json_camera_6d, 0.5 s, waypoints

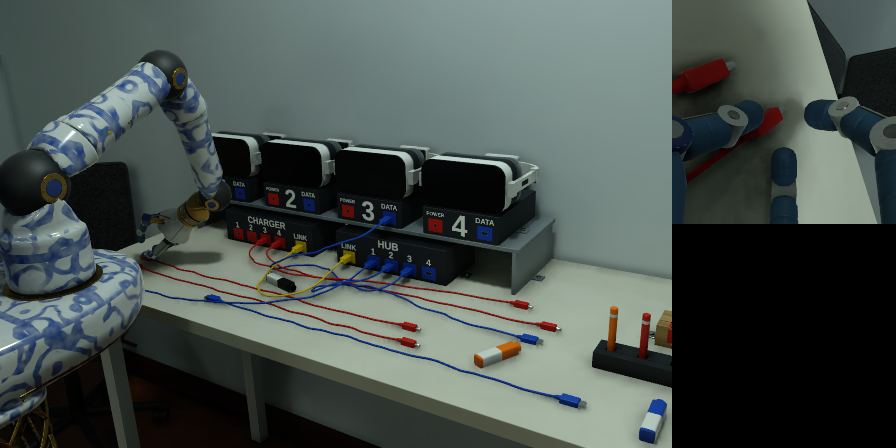R -455 55 1681, -73 48 49, 3 -69 72, 31, tips 0 -23 146, 20 12 147, -20 12 146. Base. Camera 612, -6 -94 -33
{"arm": {"position": [-0.455, 0.055, 1.681], "rotation": [-0.686, -0.538, -0.490, 0.030, -0.694, 0.719], "gripper": 0.031, "thumb": [0.000, -0.023, 0.146], "index": [0.020, 0.012, 0.147], "middle": [-0.020, 0.012, 0.146]}, "base": [0.000, 0.000, 0.000]}

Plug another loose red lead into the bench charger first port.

{"arm": {"position": [-0.466, 0.064, 1.688], "rotation": [-0.689, -0.539, -0.484, 0.038, -0.694, 0.719], "gripper": 0.032, "thumb": [0.000, -0.023, 0.146], "index": [0.021, 0.012, 0.147], "middle": [-0.020, 0.012, 0.146]}, "base": [0.000, 0.000, 0.000]}
